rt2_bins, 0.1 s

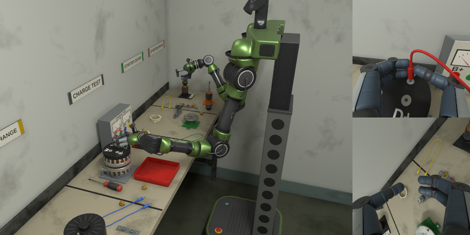R 581 -329 259, 71 -7 -70, -52 -72 -46, 25, tips 0 -22 130, 12 21 131, -12 21 131. L 650 461 183, 98 17 -12, 16 -98 -9, 6, tips 0 12 127, 12 -10 130, -12 -12 130. Base. Camera -121 1607 964, 32 -84 -44, -94 -35 -2

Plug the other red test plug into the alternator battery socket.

0 128 128 128 128 128 128 203 128 128 128 128 128 128 128 128 128 128 127 127 128 128 128 255 128 128 128 128 128 128 128 128 128 128 128 128
